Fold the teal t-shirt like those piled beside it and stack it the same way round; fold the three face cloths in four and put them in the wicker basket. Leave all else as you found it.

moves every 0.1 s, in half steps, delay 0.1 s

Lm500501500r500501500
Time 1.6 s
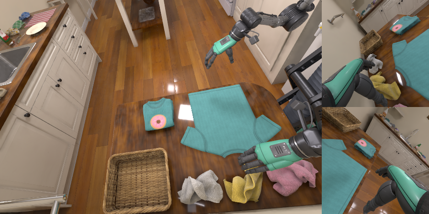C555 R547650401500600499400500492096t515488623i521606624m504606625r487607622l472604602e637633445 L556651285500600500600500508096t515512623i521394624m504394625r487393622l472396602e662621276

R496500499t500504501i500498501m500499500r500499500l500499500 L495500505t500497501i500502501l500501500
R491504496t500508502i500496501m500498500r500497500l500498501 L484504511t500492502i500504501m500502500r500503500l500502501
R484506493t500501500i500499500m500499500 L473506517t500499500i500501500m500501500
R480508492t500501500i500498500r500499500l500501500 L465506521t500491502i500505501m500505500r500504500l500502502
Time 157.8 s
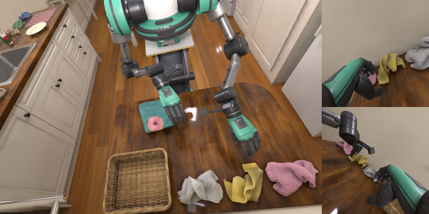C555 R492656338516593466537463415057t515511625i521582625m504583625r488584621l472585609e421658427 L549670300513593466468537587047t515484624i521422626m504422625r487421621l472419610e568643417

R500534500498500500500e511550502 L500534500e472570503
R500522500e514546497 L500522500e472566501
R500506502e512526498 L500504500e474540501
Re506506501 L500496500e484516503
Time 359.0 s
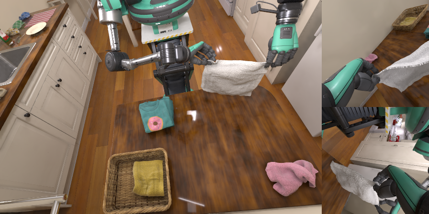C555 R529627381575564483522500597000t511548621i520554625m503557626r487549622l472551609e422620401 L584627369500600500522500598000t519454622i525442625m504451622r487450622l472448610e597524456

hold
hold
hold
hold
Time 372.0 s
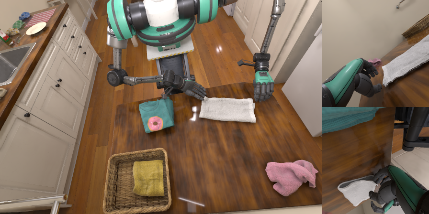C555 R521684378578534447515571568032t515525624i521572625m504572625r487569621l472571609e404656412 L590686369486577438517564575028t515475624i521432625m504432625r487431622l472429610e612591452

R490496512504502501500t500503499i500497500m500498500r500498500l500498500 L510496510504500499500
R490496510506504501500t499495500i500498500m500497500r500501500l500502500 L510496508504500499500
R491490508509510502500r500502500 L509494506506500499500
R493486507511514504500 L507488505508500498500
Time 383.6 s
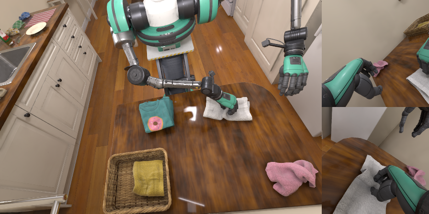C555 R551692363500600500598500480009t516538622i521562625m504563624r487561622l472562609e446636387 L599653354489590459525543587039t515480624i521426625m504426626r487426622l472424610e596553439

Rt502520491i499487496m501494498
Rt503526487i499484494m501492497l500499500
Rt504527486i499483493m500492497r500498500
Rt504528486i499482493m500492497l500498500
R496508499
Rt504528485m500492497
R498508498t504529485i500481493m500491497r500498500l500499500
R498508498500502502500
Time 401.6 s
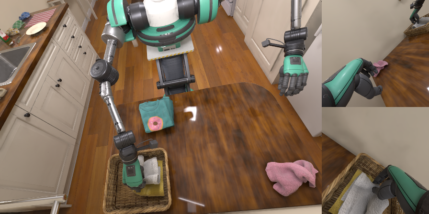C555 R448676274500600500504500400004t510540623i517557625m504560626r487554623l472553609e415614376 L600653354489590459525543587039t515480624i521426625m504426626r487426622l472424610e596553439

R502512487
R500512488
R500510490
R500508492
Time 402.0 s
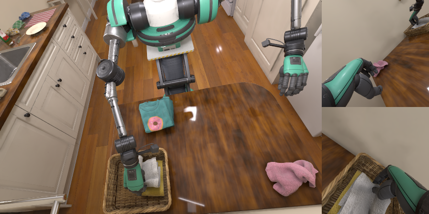C555 R449679271500600500504500400004t510540623i517557625m504560626r487554623l472553609e423614375 L600653354489590459525543587039t515480624i521426625m504426626r487426622l472424610e596553439

hold
hold
R500500500
hold
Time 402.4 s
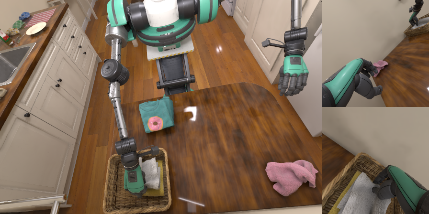C555 R449680270500600500504500400004t510540623i517557625m504560626r487554623l472553609e427614375 L600653354489590459525543587039t515480624i521426625m504426626r487426622l472424610e596553439

hold
R500500500498500500500t510535482
R500498498496500501500t508526488i503483493m501489495r501499499l500502500
R500500498494500499500t506509497i503494498m500495498r501503499l500506500
R500500498494500499500t505497501i503500500m500498499r501505499l500506500
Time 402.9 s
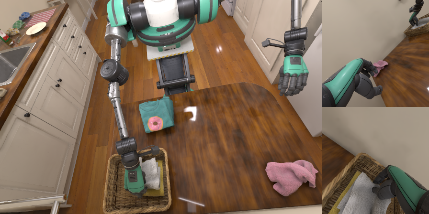C555 R449680270500600499504499400004t510540623i518557625m504560626r487554623l472553609e426614375 L600653354489590459525543587039t515480624i521426625m504426626r487426622l472424610e596553439

R498500498494500499500t504491501i501505500m500502499r500508499l500508500
Rt504495501i501502500m500499499r500504500l500504500
R500500500496502501500t503492500i501507499m500505499r500507500l500507500
R502500500494502499500t502496500i501502500m500502500r500502500l501503500
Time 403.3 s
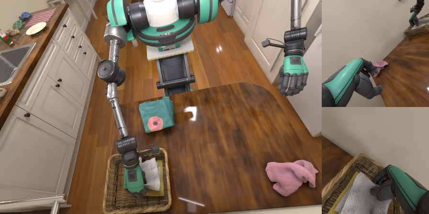C555 R448680269500600495504495400014t515532625i521561626m504561625r487561621l472561609e422615375 L600653354489590459525543587039t515480624i521426625m504426626r487426622l472424610e596553439

R500500498494500499500t501492500i500506500m500507500r500506500l501508500
R500498498494500499500t499498500i500501500m500502500r500502500l500504500
R502498498494500501500t499495500i499506500m500506500r500507500l500508500
R500500498494500501500t499500500i500502500m500502500r500502500l500502500
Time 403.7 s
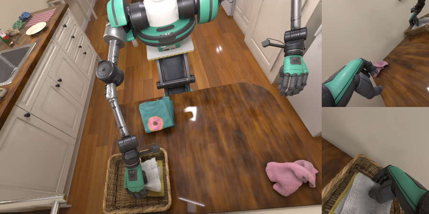C555 R449680269500600490504490401025t516526625i521566626m504566625r487566622l473568609e419616376 L600653354489590459525543587039t515480624i521426625m504426626r487426622l472424610e596553439

R498500498494500499500t499495500i500507500m500507500r500507500l500506500
R500498498496500499500t499499500i500501500m500502500r500501500l500501500
R500492498494500499500t499496500i500504500m500504500r500504500l500505500
R501486496492500500500t500498500i500501500m500501500r500501500l500501500
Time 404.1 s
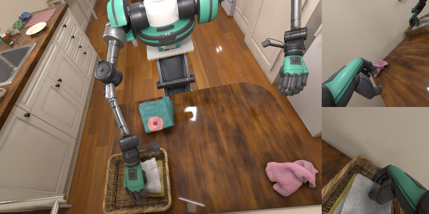C555 R449680268500599487504487401033t515523625i521571626m504571625r487572622l472573610e417617376 L600653354489590459525543587039t515480624i521426625m504426626r487426622l472424610e596553439

R499482494492500500500t500496500i500504500m500503500r500503500l500504500e484490499
R499476494490500500500t500498500i500501500m500501500r500501500l500501500e482488499
R499472496490500500500t500497500i500503500m500502500r500503500l500503500
R500470500492500500500r500502500
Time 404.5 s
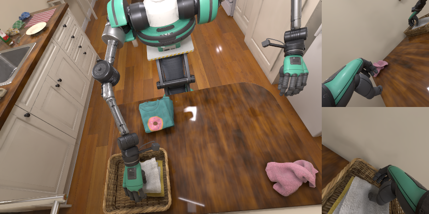C555 R449677267501598480504480402039t515520625i521574626m504574625r487574622l472576610e414615377 L600653354489590459525543587039t515480624i521426625m504426626r487426622l472424610e596553438

R500470502t500499500i500501500
R499468504502500500500
R499466506504500499500
R500466508504500501500
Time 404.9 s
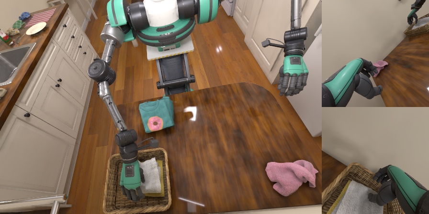C555 R449670267501597477504477403041t515519625i521575626m504575625r487576622l472578610e410614377 L599653354489590459525543587039t515480624i521426625m504426626r487426622l472424610e596553439

R498468513504500501500
R501470514504500499500
R499472516504500499500
R499476516504500501500
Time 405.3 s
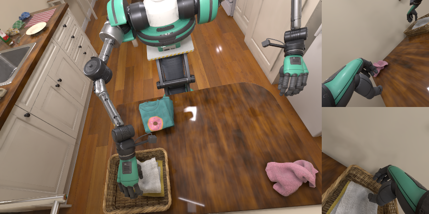C555 R449664269501598480503480402041t515519625i521575626m504575625r487576622l472578610e407611377 L600653354489590459525543587039t515480624i521426625m504426626r487426622l472424610e596553439

R499480515
R500484512502500500500
R500492508
hold
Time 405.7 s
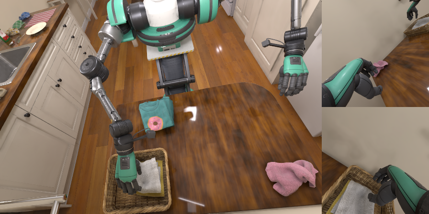C555 R449659272500598482503482402041t515519625i521575626m504575625r487576622l472578610e403609378 L600653354489590459525543587039t515480624i521426625m504426626r487426622l472424610e596553439

hold
hold
R494502501502500500500
R489504504504500499500l500499500
R483508505504500499500
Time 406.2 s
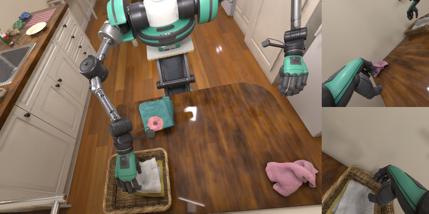C555 R448659273500598483503483402041t515519625i521575626m504575625r487576622l472578610e403609378 L600653354489590459525543587039t515480624i521426625m504426626r487426622l472424610e596553439

R480512504504500501500r500499500
R478516504506500501500
R478518504506500501500t500501500i500499500
R478520504506500499500
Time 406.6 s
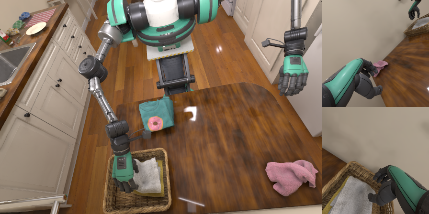C555 R444662274500599486503486401041t515519625i521575626m504575625r487575622l472577610e401610379 L599653354489590459525543587039t515480624i521426625m504426626r487426622l472424610e596553439

R480522504508500498500
R482524503508500500500e502498500
R486526503506498501500
R488528502504498499500
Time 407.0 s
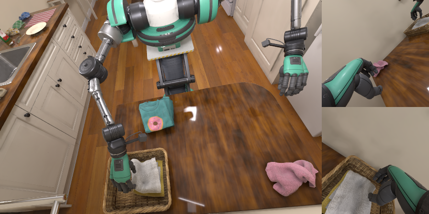C555 R440667275501600492503492400040t515519625i521574626m504575625r487575622l472577610e401610379 L599653354489590459525543587039t515480624i521426625m504426626r487426622l472424610e596553439

R490532502504500499500
R494534501
R496532501502500502500
R500530500
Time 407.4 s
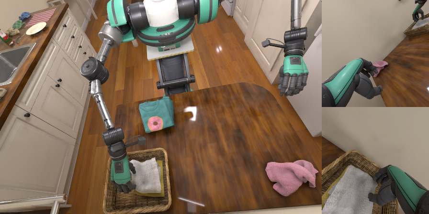C555 R438674275501600494504494400040t515519625i521574626m504575625r487575622l472577610e402613379 L599653354489590459525543587039t515480624i521426625m504426626r487426622l472424610e596553439

R500528500
R500526500
R500522500
R500520500
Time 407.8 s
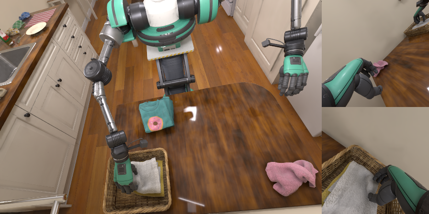C555 R438680275500600495504495400040t515519625i521574626m504575625r487575622l472577610e404615379 L600653354489590459525543587039t515480624i521426625m504426626r487426622l472424610e596553439

R500516500
R500510502
Rm501499500
hold
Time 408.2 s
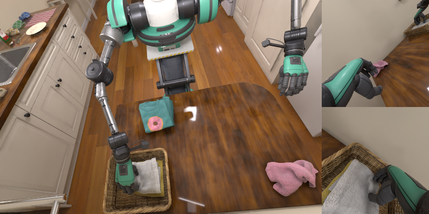C555 R438682275500600495504495400040t514520625i521574626m504575625r487575622l472577610e406616379 L600653354489590459525543587039t515480624i521426625m504426626r487426622l472424610e596553439

Rt501499500i500501500
Rm500499500
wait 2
R500492500t501499500
R498482500
R498470500
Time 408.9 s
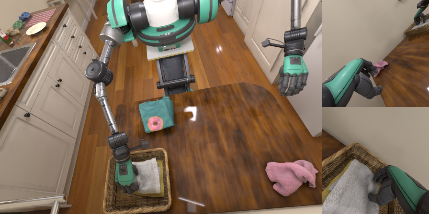C555 R438681275500600495504495400040t515519624i521574625m504574625r487575622l472577610e405616379 L600653354489590459525543587039t515480624i521426625m504426626r487426622l472424610e596553439

R498464500
R500456500500502498500
R500452500
R500452502502500500500e489474498
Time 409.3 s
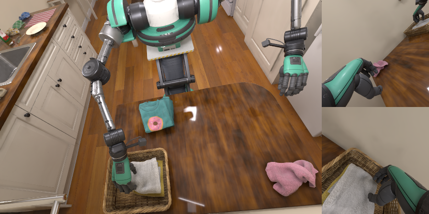C555 R438674275501600495503495400040t515519624i521575626m504574625r487575622l472577610e403614379 L600653354489590459525543587039t515480624i521426625m504426626r487426622l472424610e596553439

R505452505
R509450506500498500500
R512452510
R517456513500496500500
